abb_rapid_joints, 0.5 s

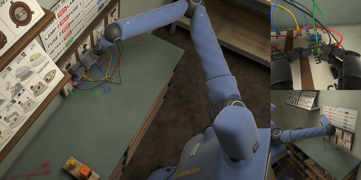R joints 110 56 -106 111 -57 -8 64, 866 -284 259, 53 23 -82, 9 94 32, 22, tips 0 -23 159, 15 22 160, -15 20 160. Torso joints 683. Base. Camera 354 366 1489, 12 -47 -87, -92 -37 7
MoveAbsJ [110.3,56.3,-106.5,110.8,-56.6,-7.9,64.2], vmax, fine, tool0;
g_MoveTo 21.8;
Set_thumb [0.0,-23.2,158.6];
Set_index [15.2,21.5,159.6];
Set_middle [-15.2,20.5,159.7];
Set_torso [683.1];
Set_base [0.0,0.0,0.0];

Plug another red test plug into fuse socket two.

MoveAbsJ [112.0,57.4,-106.7,112.5,-57.5,-7.3,65.1], vmax, fine, tool0;
g_MoveTo 23.1;
Set_thumb [0.0,-24.2,158.6];
Set_index [15.2,22.6,159.6];
Set_middle [-15.2,21.7,159.8];
Set_torso [684.7];
